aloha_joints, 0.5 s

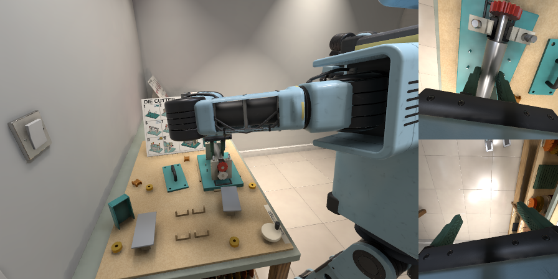R joints 105 47 -78 117 -79 102 -109, 382 -201 1144, 0 0 -100, 0 100 0, 110. L joints 86 60 -90 103 81 -80 29, 437 340 940, 0 0 -100, 24 97 0, 31. Torso joints 509. Base. Camera -222 646 1359, 83 -34 -43, -39 -92 -3
[1.503, 1.053, -1.573, 1.795, 1.413, -1.394, 0.511, 0.29, 1.834, 0.821, -1.363, 2.040, -1.385, 1.787, -1.895, 1.00, 0.509, 0.000, 0.000, 0.000]

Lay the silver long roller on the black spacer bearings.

[1.502, 1.053, -1.573, 1.793, 1.413, -1.394, 0.509, 0.44, 1.833, 0.820, -1.363, 2.039, -1.385, 1.787, -1.896, 1.00, 0.509, 0.000, 0.000, 0.000]
